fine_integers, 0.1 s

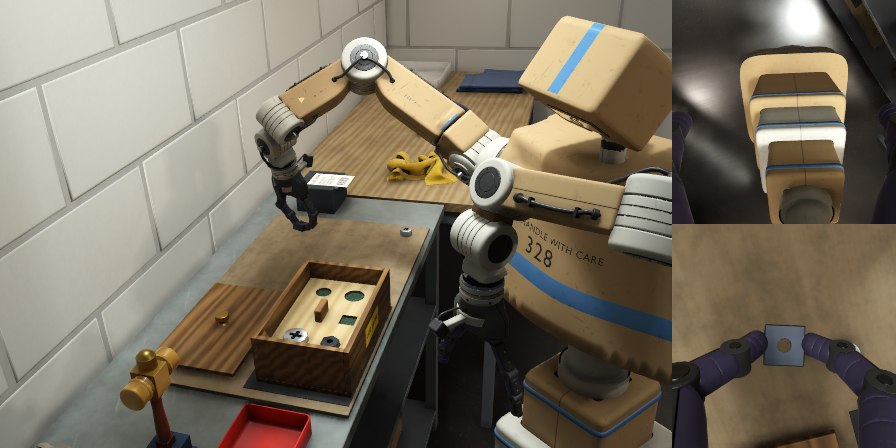R 247 -627 119, -25 -13 -96, -32 95 -4, 21, tips 0 -19 145, 0 19 145. L 345 35 147, 0 0 -100, 0 -100 0, 126, tips 0 75 146, 0 -74 147. Camera 925 590 815, -48 -75 -45, -83 56 -6
24715,-62694,11891,4546,-28333,1258,2074,0,-1865,14461,0,1870,14536,34480,3501,14712,-31392,-1,32,12610,0,7456,14602,0,-7401,14657

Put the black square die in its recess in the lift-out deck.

26125,-58002,12725,2069,-28649,330,619,0,1363,12697,0,-2645,11534,34475,3494,14709,-31401,3,33,12610,0,7456,14602,0,-7401,14657
